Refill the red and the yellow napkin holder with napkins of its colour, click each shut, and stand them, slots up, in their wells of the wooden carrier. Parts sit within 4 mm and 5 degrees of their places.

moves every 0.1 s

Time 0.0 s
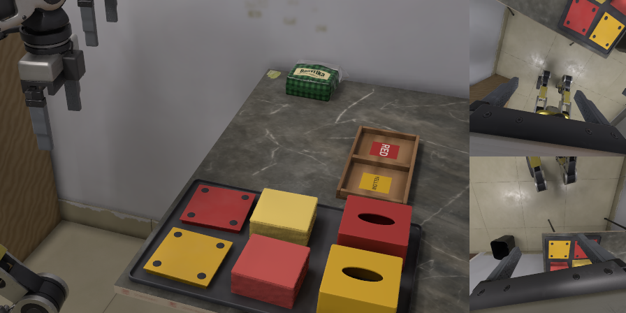C533 R433623460500600500513500599110e384581409 L439611526500600500487500401110e396575581

hold
B505500499
B517500496
B532500492
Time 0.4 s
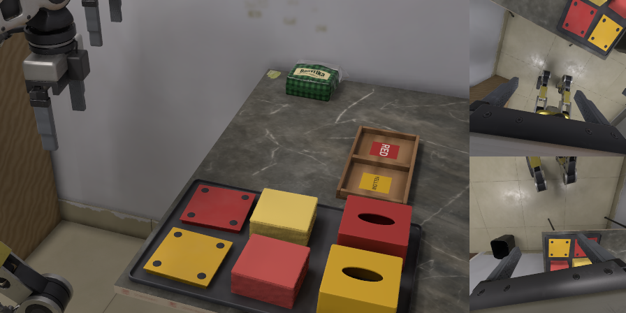C533 R437623458500600500514500599110e386581408 L443611525500600500486500401110e399575581

B546499488
B555499486
B557499486
B553500487
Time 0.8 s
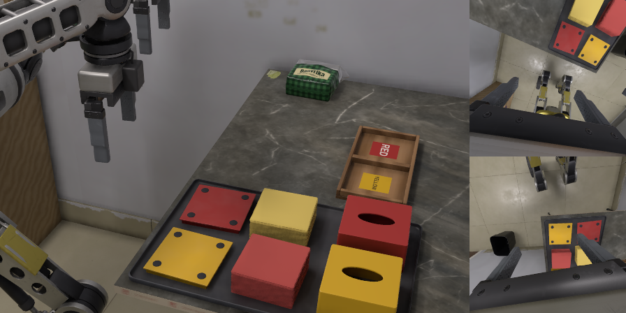C533 R458624451500600500518500598110e404581403 L467612517500600500482500402110e423575575

B544500489
B531500492
B514500496
B503500499
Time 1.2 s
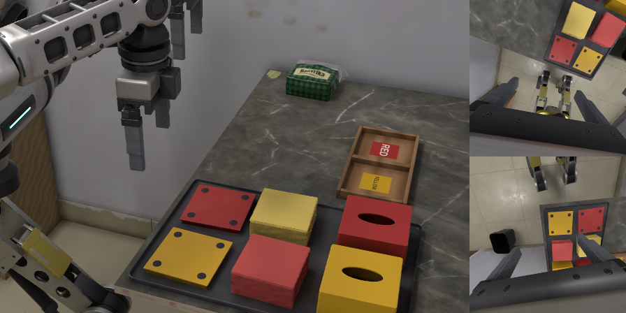C533 R469624447500600500520500598110e416581400 L479612513500600500480500402110e439575571

hold
B501500500
B503500499
B505500499
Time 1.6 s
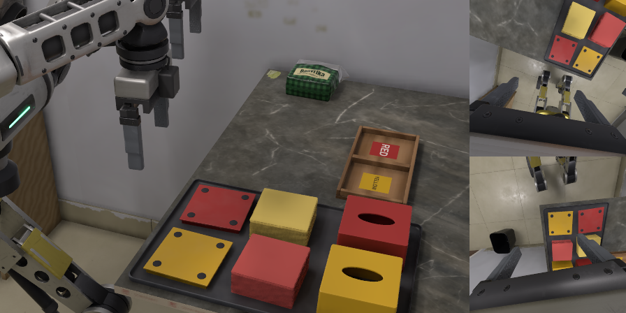C533 R469623447500600500520500598110e416581400 L479611513500600500480500402110e439575571

B505500498
B506500498
B507500498
B508500499
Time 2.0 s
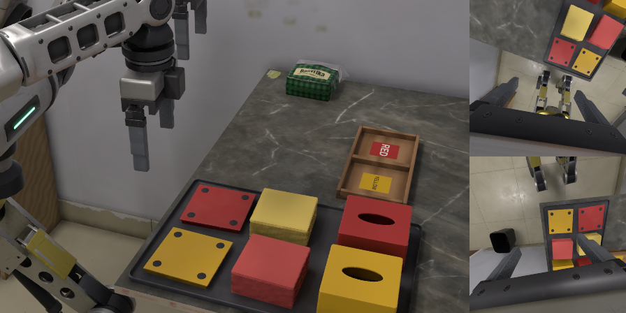C533 R471623446500600500521500598110e418581399 L481611512500600500480500402110e442575570

B508500498
B509500498
B509500498
B510500498
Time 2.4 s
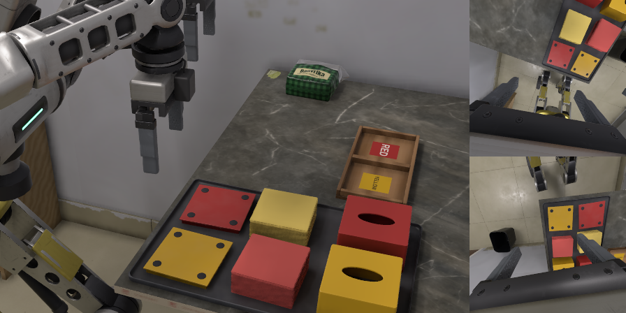C533 R475623445500600500521500598110e421581398 L485611511500600500479500402110e446575569

B510500497
B511500497
B511500497
B511500497
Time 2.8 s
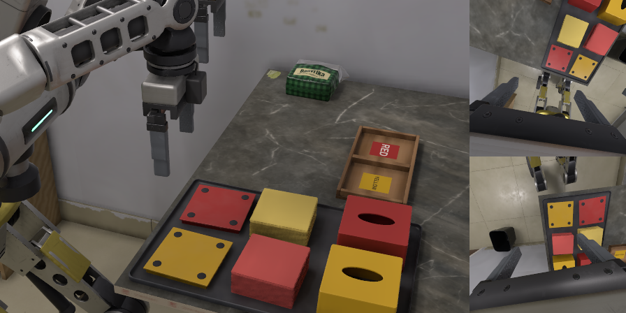C533 R479623443500600500522500598110e424581397 L490611509500600500478500402110e451575568

B511500497
B511500497
B511500497
B510500498
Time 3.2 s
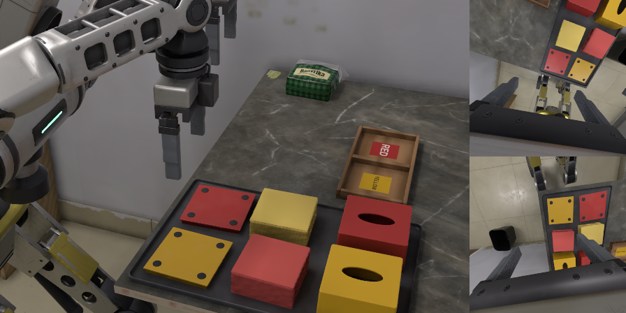C533 R483623441500600500523500597110e428581395 L495611507500600500477500403110e456575566

B510500498
B510500497
B510500497
B510500498
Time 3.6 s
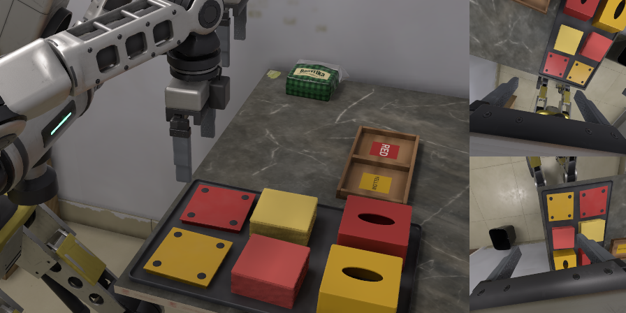C533 R486623440500600500523500597110e431581394 L499611505500600500477500403110e461575565

B509500498
B508500498
B507499498
B507499498
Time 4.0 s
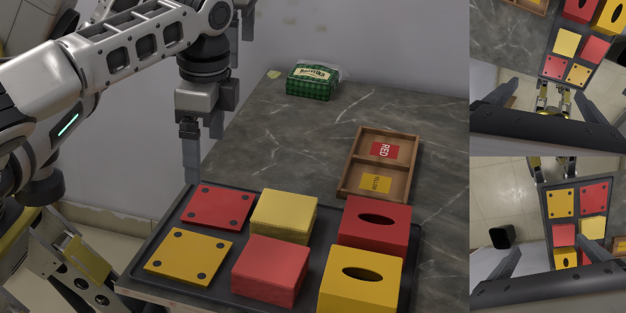C533 R489623438500600500524500597110e434581393 L502611504500600500476500403110e465575563

B506500498
B505501499
B504500499
B503500499
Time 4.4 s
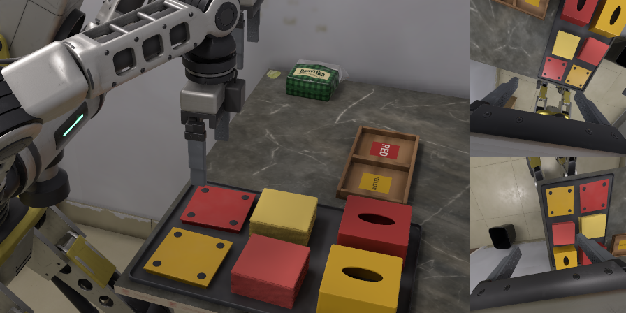C533 R491623438500600500524500597110e436581392 L504611503500600500476500403110e467575563

B502500499
hold
B501500500
hold
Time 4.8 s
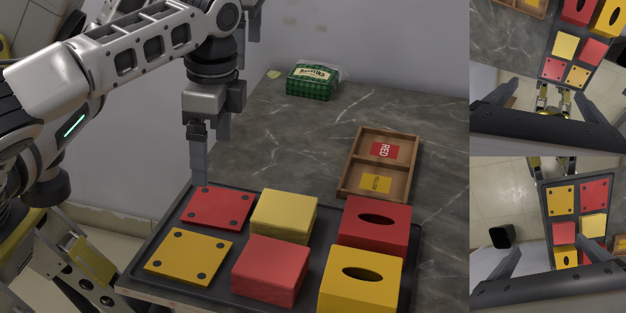C533 R492623437500600500525500597110e437581392 L505611503500600500476500403110e468575562

hold
hold
hold
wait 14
R499509506503500499500 L502500511
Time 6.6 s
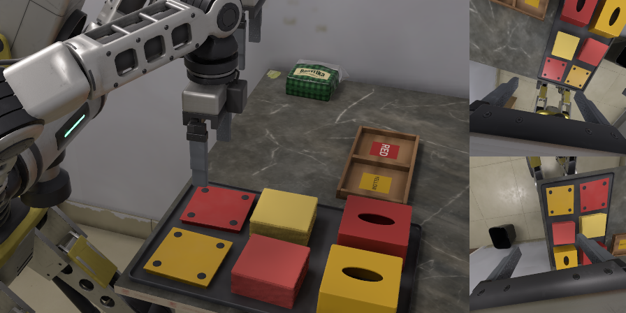C533 R492624437500600500525500597110e437581392 L505611503500600500476500403110e468575562

R498519513507500498500 L505500522e503509518
R498530521510501498500 L508500534e504515525
R497538527513501497500 L510500539
R496543530515501496500 L509500535
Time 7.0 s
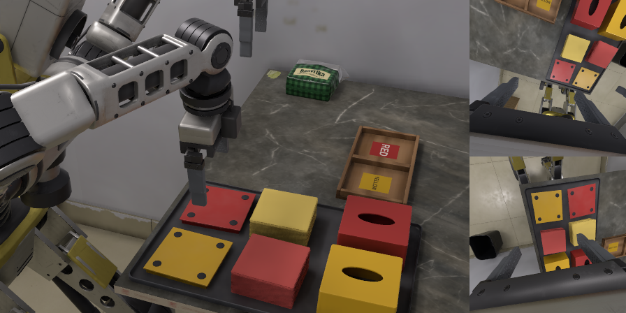C533 R491638447504599516525483595110e437586388 L509611517500600500476500403110e469580572

R496543531516501496500e505517486 L506500525
R496544532516501496500e507517488 L503500513
R496544532516501496500e509519490
R496544531517501496500e511520492
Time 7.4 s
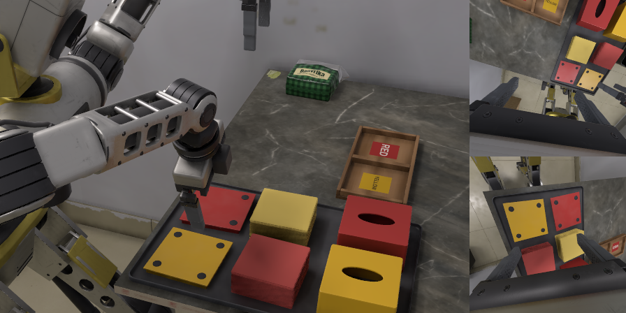C533 R489656460510592538525461589110e441593382 L510611522500600500476500403110e469582576

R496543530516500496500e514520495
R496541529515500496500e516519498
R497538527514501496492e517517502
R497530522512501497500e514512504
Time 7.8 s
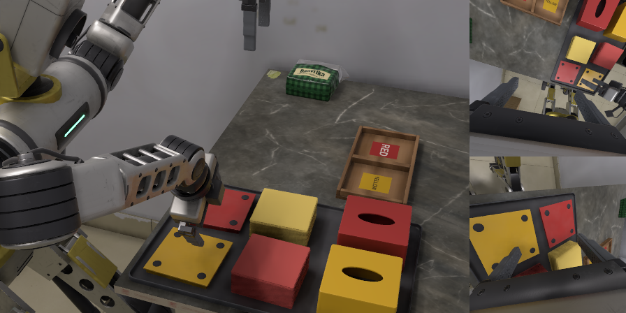C533 R488673472516581556523442578102e447601382 L510611522500600500476500403110e469582576

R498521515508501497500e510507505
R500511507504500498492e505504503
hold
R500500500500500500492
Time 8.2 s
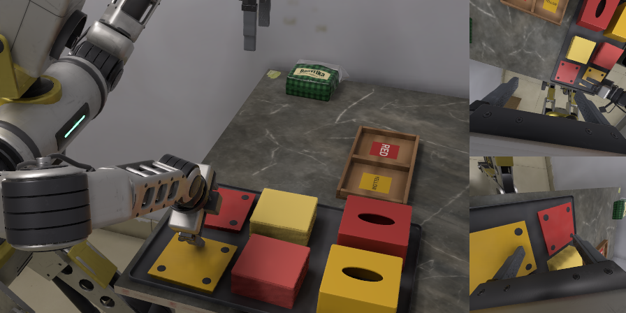C533 R487677475517578561522437575086e450603383 L510611522500600500476500403110e469582576

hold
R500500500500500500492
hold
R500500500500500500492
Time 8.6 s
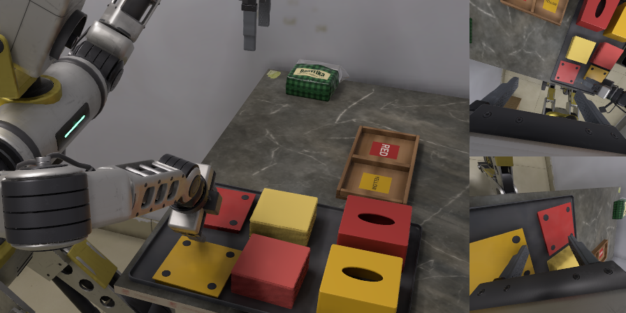C533 R487677475517578561522437575070e450603383 L510611522500600500476500403110e469582576

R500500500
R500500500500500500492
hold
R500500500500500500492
